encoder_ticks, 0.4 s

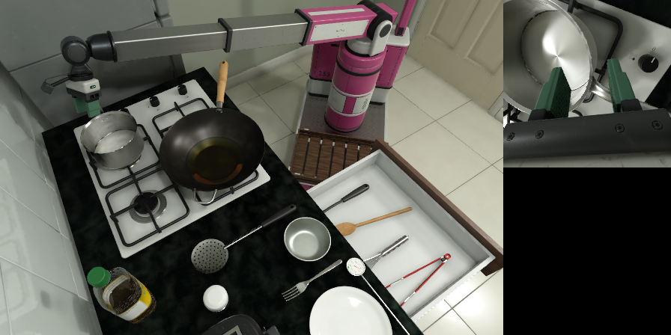R joints 48 104 316 350 18 -87 -29, 803 -868 1039, 41 0 -91, -26 -96 -12, 45. Camera 1390 -156 1774, -54 -17 -82, -24 97 -4
2591,3229,316,350,2250,1058,1715,45

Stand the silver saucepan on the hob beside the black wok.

2586,3195,312,345,2262,1126,1714,45
